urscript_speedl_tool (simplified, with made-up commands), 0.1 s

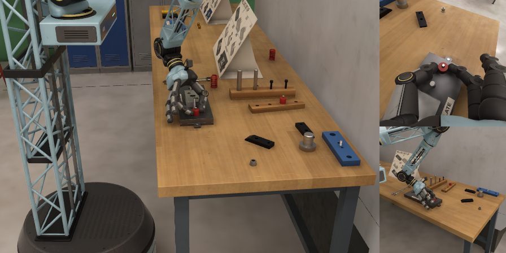R 13 728 1523, 37 61 -70, -87 -3 -49, 21, tips 0 -23 176, 30 95 177, 0 22 178, -30 94 176. Base. Camera 775, 0 47 89, 100 1 0

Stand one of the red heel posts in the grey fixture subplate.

speedl(in_tool([0.079, -0.007, -0.059, 0.03, 0.00, -0.03]), a=5)
rq_move(219)
set_thumb([0.000, 0.000, 0.000])
set_index([0.000, 0.000, 0.000])
set_middle([0.000, 0.000, 0.000])
set_ring([0.000, 0.000, 0.000])
set_base([0.000, 0.000, 0.00])
